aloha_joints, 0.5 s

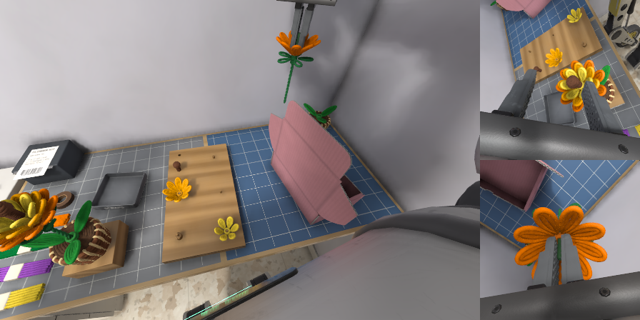R joints 123 49 -111 77 -71 100 -108, 491 -329 1142, 0 0 -100, 72 69 0, 5. L joints 18 92 -4 113 -39 82 -118, 332 271 1128, 0 -74 -67, -60 54 -60, 56. Torso joints 433. Base. Head -22 52. Camera 109 -29 1300, 57 -24 -78, -38 -92 0
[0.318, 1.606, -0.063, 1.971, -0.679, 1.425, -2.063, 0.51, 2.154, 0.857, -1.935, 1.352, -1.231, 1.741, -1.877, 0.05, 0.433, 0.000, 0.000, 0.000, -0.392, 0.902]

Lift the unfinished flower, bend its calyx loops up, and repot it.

[0.489, 1.304, -0.198, 1.902, -0.711, 1.406, -1.732, 0.51, 2.178, 0.635, -1.902, 1.437, -1.103, 1.688, -1.280, 0.05, 0.433, 0.000, 0.000, 0.000, -0.390, 0.901]
